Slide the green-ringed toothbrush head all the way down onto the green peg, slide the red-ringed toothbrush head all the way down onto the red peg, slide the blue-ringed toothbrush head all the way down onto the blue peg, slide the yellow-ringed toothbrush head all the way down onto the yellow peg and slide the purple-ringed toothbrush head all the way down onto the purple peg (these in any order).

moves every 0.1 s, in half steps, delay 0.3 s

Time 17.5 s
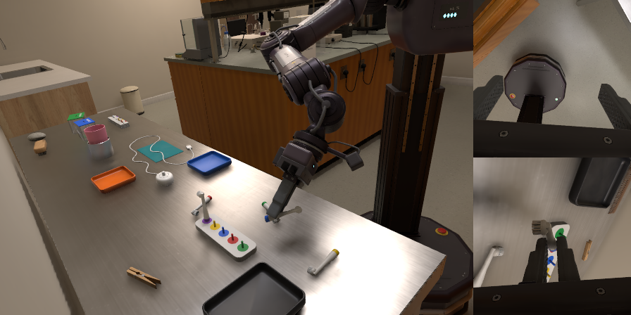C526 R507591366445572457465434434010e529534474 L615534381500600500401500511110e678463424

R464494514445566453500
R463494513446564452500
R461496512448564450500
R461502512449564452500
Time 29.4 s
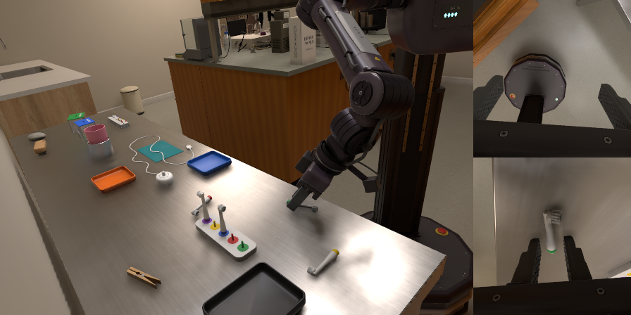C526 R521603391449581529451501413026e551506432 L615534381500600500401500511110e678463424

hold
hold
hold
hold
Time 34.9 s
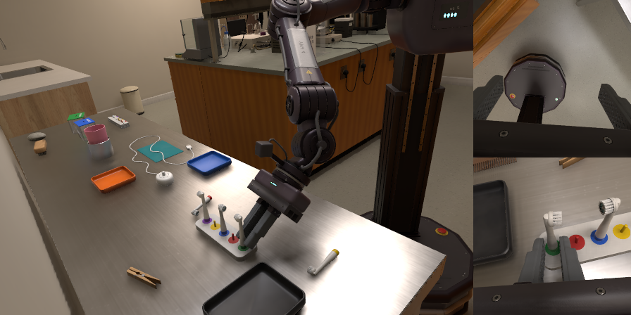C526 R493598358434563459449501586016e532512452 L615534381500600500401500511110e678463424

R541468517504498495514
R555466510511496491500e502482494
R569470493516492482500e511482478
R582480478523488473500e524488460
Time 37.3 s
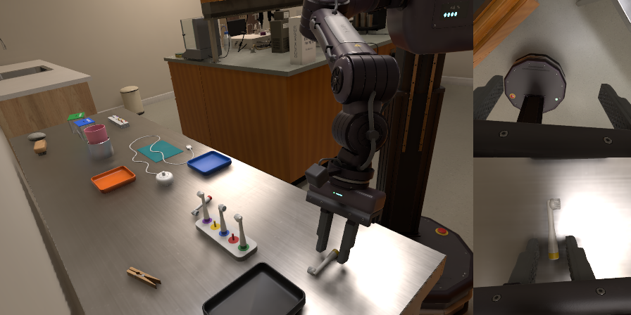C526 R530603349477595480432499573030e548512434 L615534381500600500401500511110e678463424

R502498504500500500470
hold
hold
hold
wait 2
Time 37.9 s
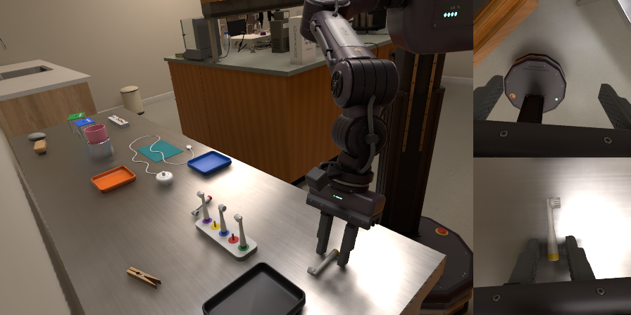C526 R531604349477595479432500573030e548513434 L615534381500600500401500511110e678463424

hold
hold
hold
hold
R503492503
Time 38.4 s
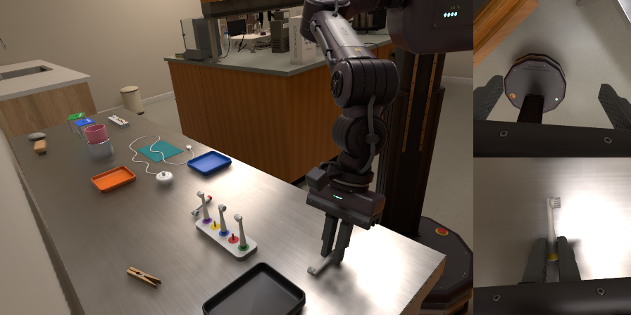C526 R531604349477595479432500573011e548513434 L615534381500600500401500511110e678463424

R503484503
R503474505500494500500
R505468510504482498500
R508470515513454498500
R512476520518426497500
R513482522520414496500
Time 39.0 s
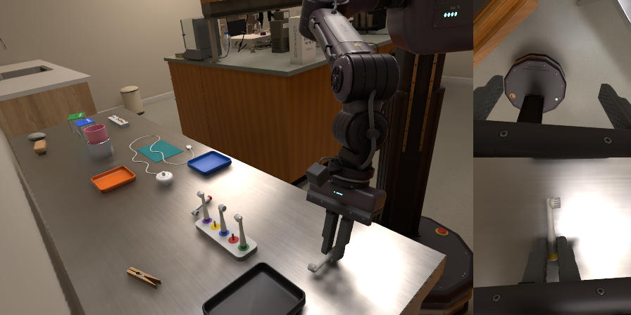C526 R531601349478595479431500572011e547511435 L615534381500600500401500511110e678463424

R515488523517412496500e508482491
R515492523512412495500e508482491
R515494523509412492500e510488488
R515496523505410491500
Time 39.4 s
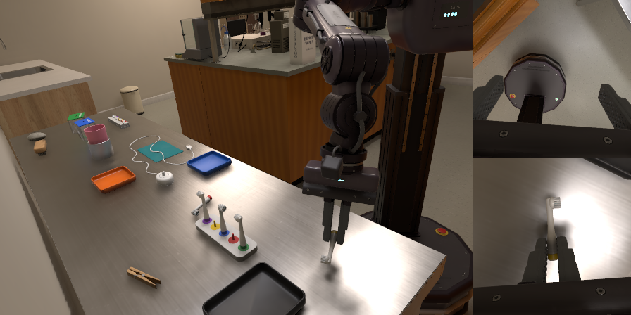C526 R532596353490598482405496531011e545507437 L615534381500600500401500511110e678463424

R515498523501410490500
R515502523499412489500
R515504523495412488500
R515506523490412487500
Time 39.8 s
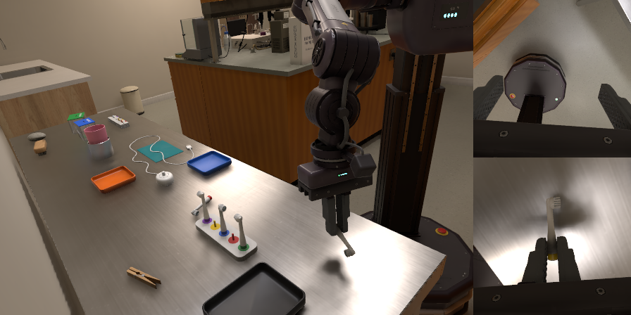C526 R535595357505599488407501464011e545503436 L615534381500600500401500511110e678463424

R513510522488414487500
R512518520488426487500e524524481
R511522518489444491500e524534481
R508522512494470495500e520528486
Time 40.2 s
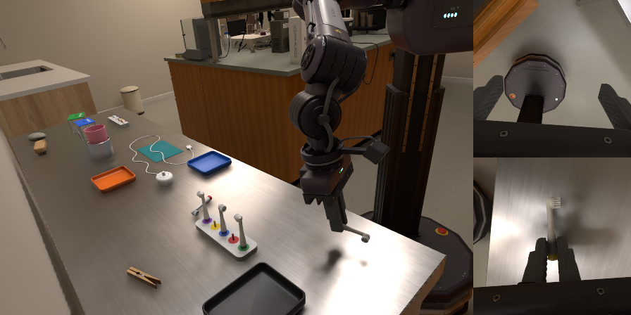C526 R538597361521597493450505414011e546503435 L615534381500600500401500511110e678463424

R505518507497490497500e516522490
R503512505
R503506505499500502515
hold
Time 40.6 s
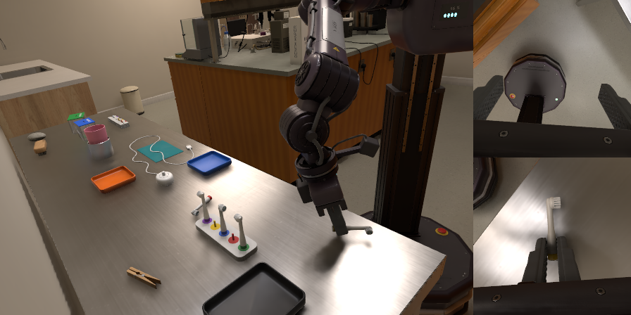C526 R539601364530595497489501401011e549507433 L615534381500600500401500511110e678463424

hold
hold
hold
hold
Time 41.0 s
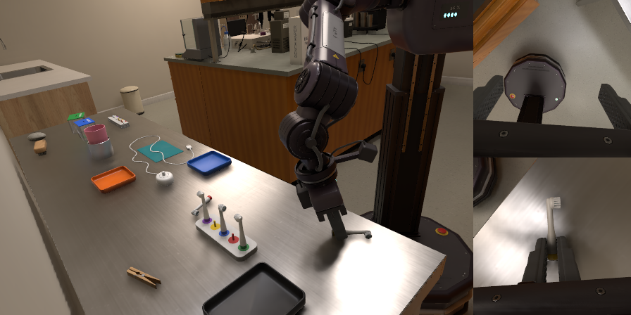C526 R539603364531595497491500400011e549508433 L615534381500600500401500511110e678463424

hold
R503494505500500503500
R503492505501500508500
R502494504504500529500
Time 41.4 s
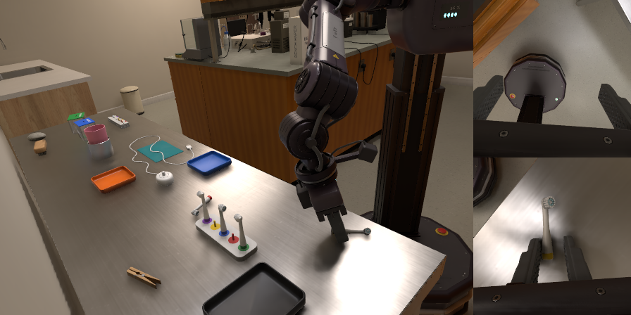C526 R539603364531595497491500400026e549508433 L615534381500600500401500511110e678463424

R502494504506500552500
R505492504505500565500
R502492504505500568500
R500496503507500566500
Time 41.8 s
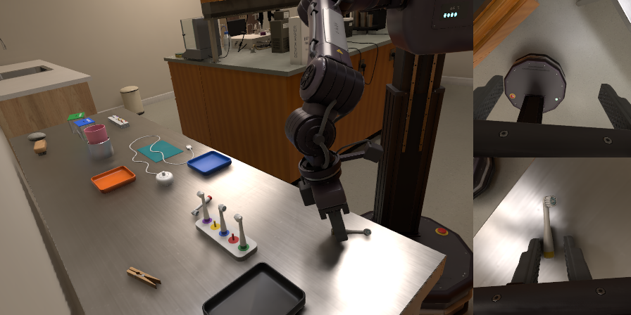C526 R539603364525597498491500400026e549505433 L615534381500600500401500511110e678463424

R500496503507500566500
R499496504507500569500
R500496503505500565500e604560458
R506498502504498548500
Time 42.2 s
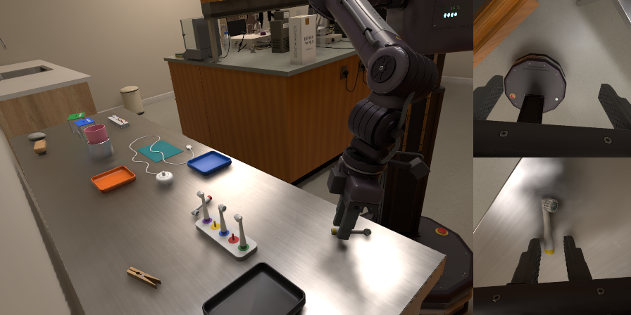C526 R539602364473596503491500400026e555501429 L616534381500600500401500511110e678463424

R503504505502500528500
R500504506501500514500
R500504506502500504474
hold
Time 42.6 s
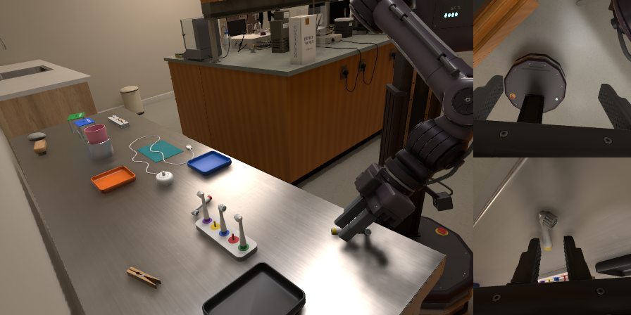C526 R539602364434575506491500400026e574509421 L616534381500600500401500511110e678463424

R502500504500500500500
hold
hold
hold
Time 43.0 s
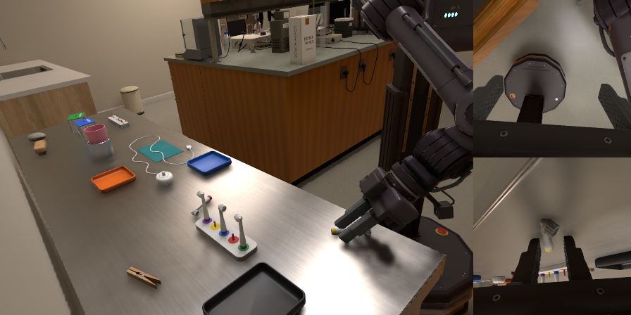C526 R539603364429571506491500400026e578513420 L615534381500600500401500511110e678463424

hold
hold
hold
R500492506
R499480507498502499500
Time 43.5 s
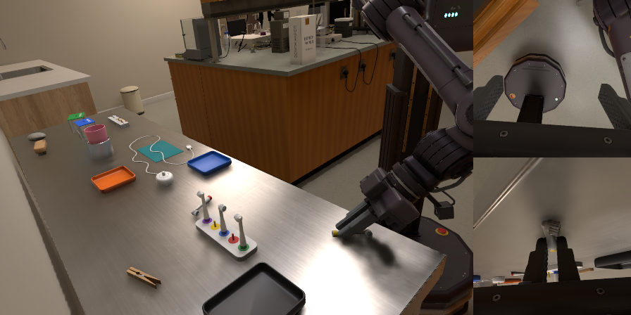C526 R539603364429570506491500400010e578513420 L615534381500600500401500511110e678463424

R491464508484510500500
R478458513469520500500
R459462520449536498500
R444472523430548496500
R437482525421554494500
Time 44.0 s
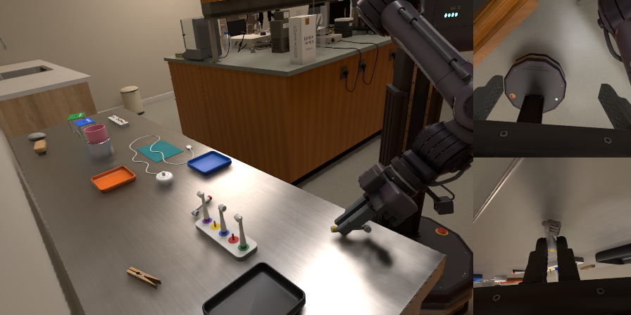C526 R538599364430571505488495401010e574509421 L615534381500600500401500511110e678463424

R438486526423556489500
R438486523422556486500
R439488522423556482500
R438490523423556479500
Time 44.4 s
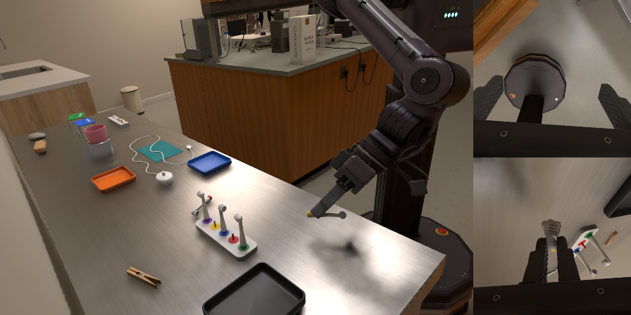C526 R526593369432573493457452423010e553500430 L615534381500600500401500511110e678463424

R435490524424556475500
R434492522427554472500
R435494521427554469500
R433496520429554466500e464512582
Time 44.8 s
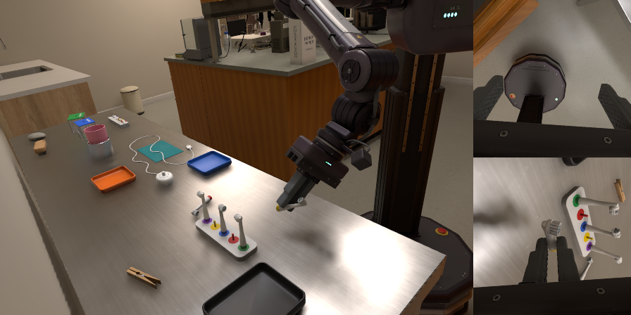C526 R512591373435573479428432485010e535500447 L615534381500600500401500511110e678463424

R432496518432552463500e476510577
R433498511436548464500
R436502504446540467500
R451506493467524480500
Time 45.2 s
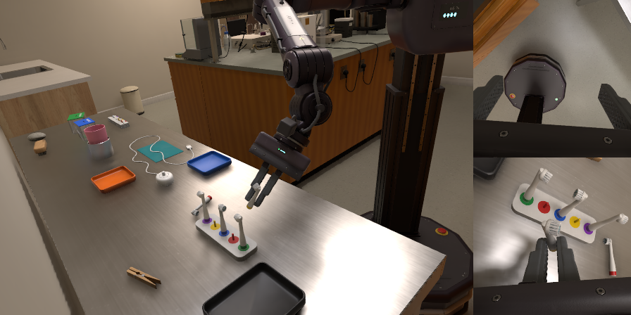C526 R497590378441572465423460549010e524503468 L615534381500600500401500511110e678463424

R466510484488508492500
R482508484
R491502489
R497498497
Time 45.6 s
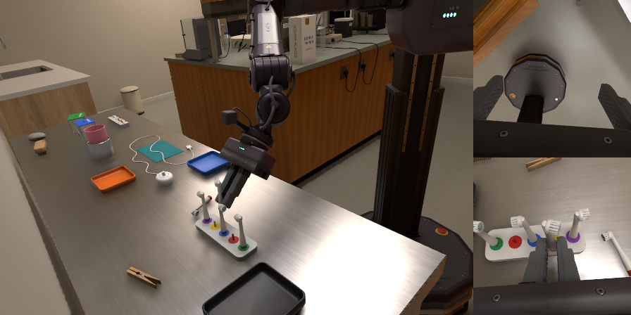C526 R483591378445570454438502578010e522505478 L615534381500600500401500511110e678463424

R502498501
hold
hold
hold
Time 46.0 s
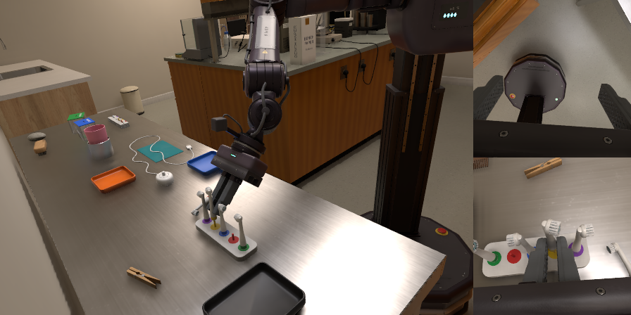C526 R479593375445570454438503578010e522506475 L615534381500600500401500511110e678463424

hold
hold
R502496501
hold
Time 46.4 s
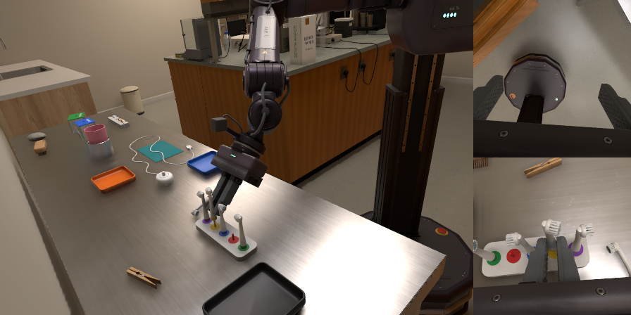C526 R479593375445570454438503578010e523506475 L615534381500600500401500511110e678463424

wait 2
R503500503
R503502503
R503504503
R503506503
R502508504
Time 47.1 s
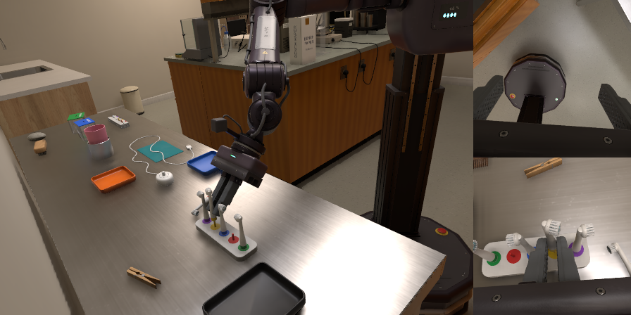C526 R479593375445570454438503578010e523506474 L615534381500600500401500511110e678463424

R500510503
R502512501
R503510503
R503506503
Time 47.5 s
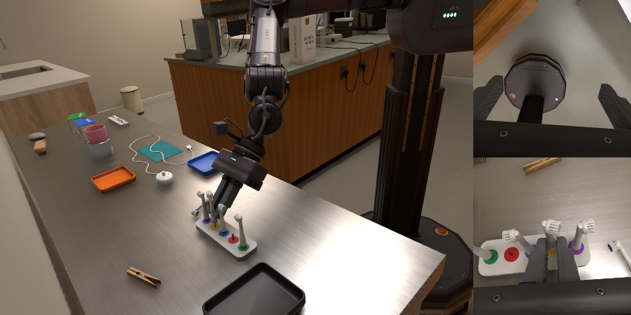C526 R479595375445570454438503578010e523506474 L615534381500600500401500511110e678463424

R503502503
R503500503
hold
hold
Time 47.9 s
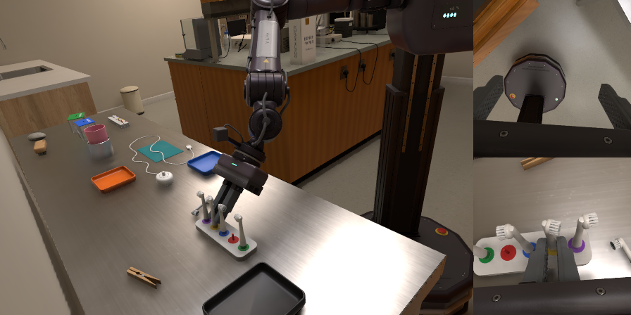C526 R479598375445570454438503578010e523507473 L615534381500600500401500511110e678463424

R502500501501500498514
R502500501501500498506
hold
hold
hold
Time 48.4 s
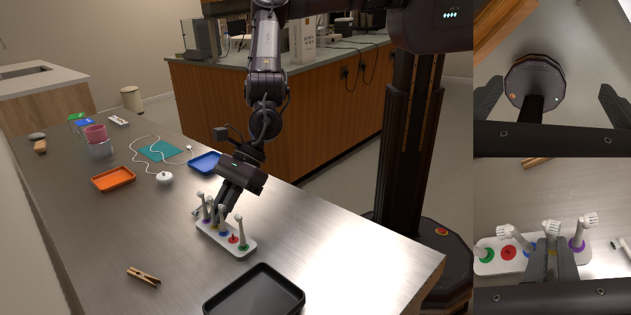C526 R479598375445570454438503578010e523507472 L615534381500600500401500511110e678463424

hold
R506490505
R511486509
R517478514
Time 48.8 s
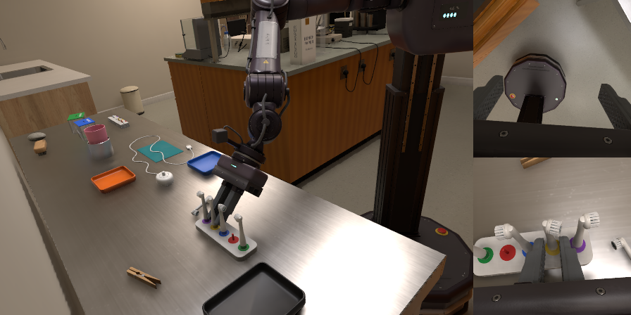C526 R479598375446570454438503578016e523507472 L615534381500600500401500511110e678463424

R524468521
R521462531505498497514
R511466546518492489500
R494472553527486481500
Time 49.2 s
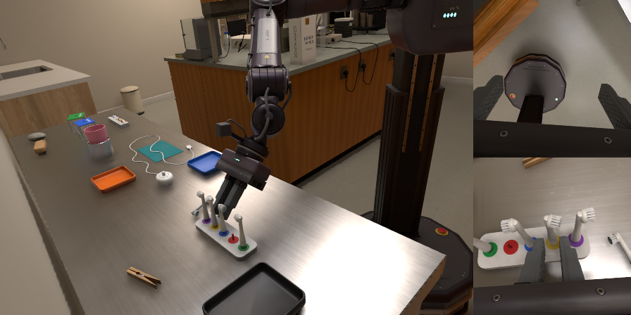C526 R482595377445570454438503578016e522507475 L615534381500600500401500511110e678463424

R479484556534482476500
R470494556537480471500
R467500554537478469500e506486456
R467508551534478469500e512486434
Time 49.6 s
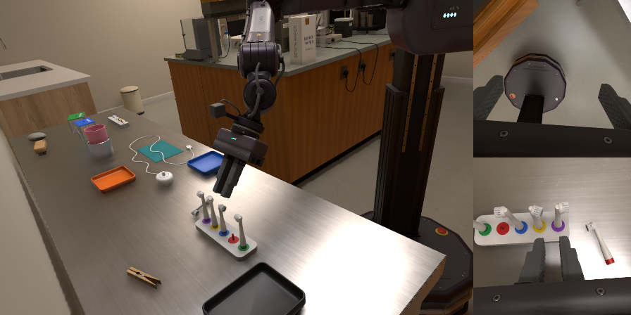C526 R482589387456581461432498574020e521504484 L615534381500600500401500511110e678463424

R470518548530480471500e521492410
R476520537522484477500
R489518519510492488500
R499516510504498495500
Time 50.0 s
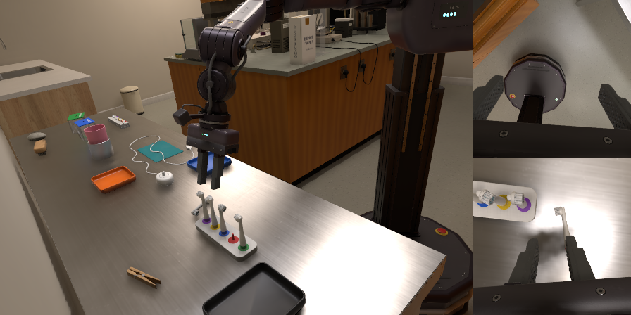C526 R475591398482596480420498560030e522502477 L615534381500600500401500511110e678463424

hold
hold
hold
hold
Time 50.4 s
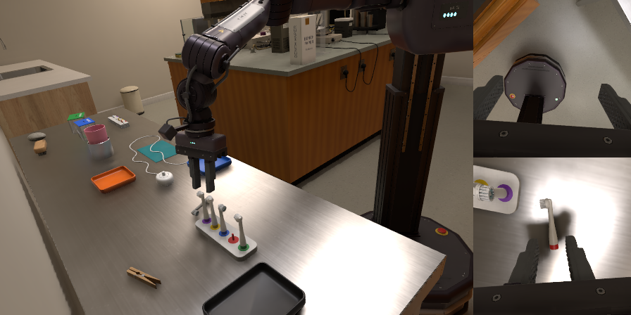C526 R472595401492599487417500556030e525503465 L615534381500600500401500511110e678463424

R503510503
R505524504500498500500
R505532504
R503532505
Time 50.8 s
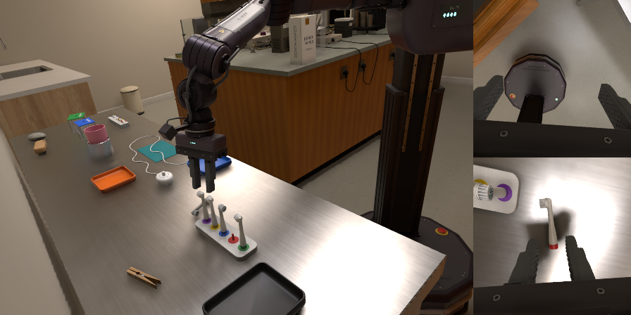C526 R472595401491599487417500556030e525503465 L615534381500600500401500511110e678463424

R505524504
R505514504
hold
hold
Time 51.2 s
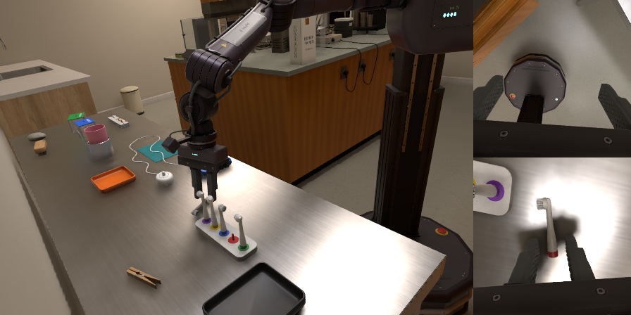C526 R472603402492599487416500555030e526506463 L615534381500600500401500511110e678463424

R503496503500500500470
hold
hold
hold
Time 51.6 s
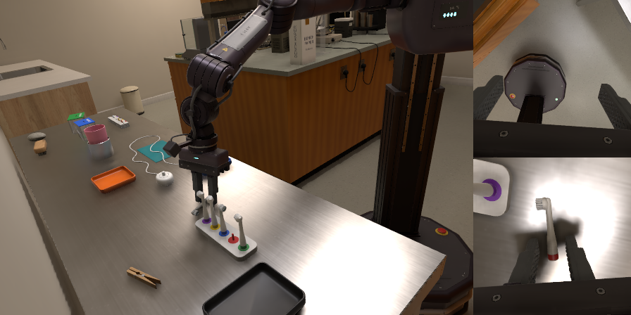C526 R472604402492599487416500555030e526507463 L615534381500600500401500511110e678463424

hold
hold
hold
hold
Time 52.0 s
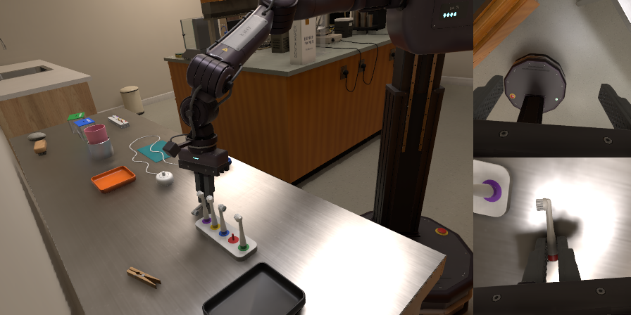C526 R472604402492599487416500555011e527508463 L615534381500600500401500511110e678463424

hold
hold
R506496505
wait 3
R505492504
R505484504500498500500
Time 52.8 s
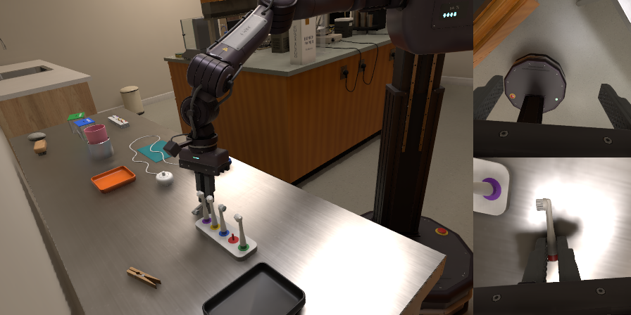C526 R472604402492599487416500555011e526507463 L615534381500600500401500511110e678463424

R507474504502492501500
R510466503502480501500
R519466508504450501500
R528474513508418499500
R532482514507404498500e502498488
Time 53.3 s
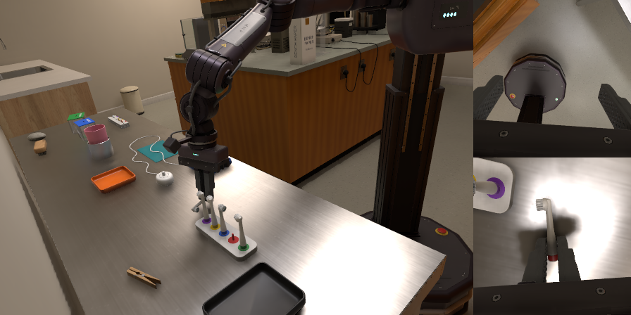C526 R472601402492599487415500553011e526506464 L615534381500600500401500511110e678463424

R532488512505402497500e506504484
R532496514503402497500e506504484 Le489504504
R533498510500402497500e509504484
R534506516498402496500e506504481
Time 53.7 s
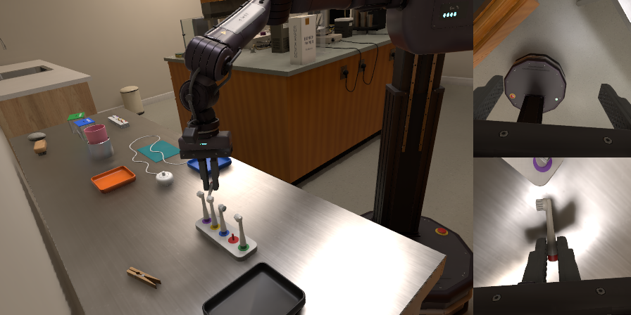C526 R476596403498599489401499511011e525503466 L615534381500600500401500511110e678463424

R534512513495404496500
R528518511494420495500
R521524510495440496500
R512524508496468499500
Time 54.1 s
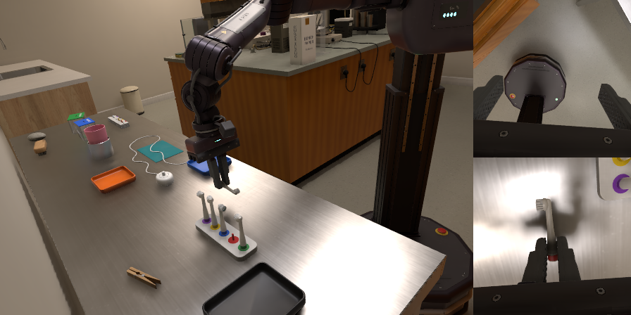C526 R483596406509599492426502433011e526503465 L615534381500600500401500511110e678463424

R507518504497488500500
R505510504500498500500
R505506504500500500515
hold
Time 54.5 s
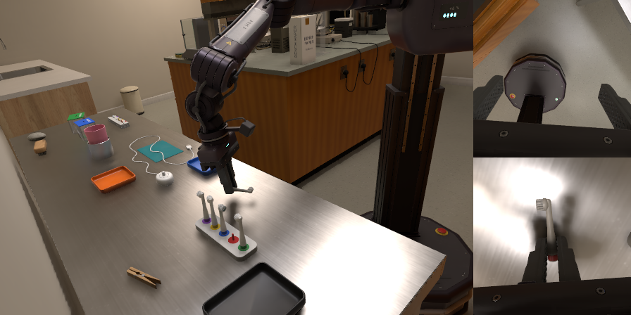C526 R487602407515599494463500407011e526504463 L615534381500600500401500511110e678463424

hold
hold
R503496503
R503494503502500504500
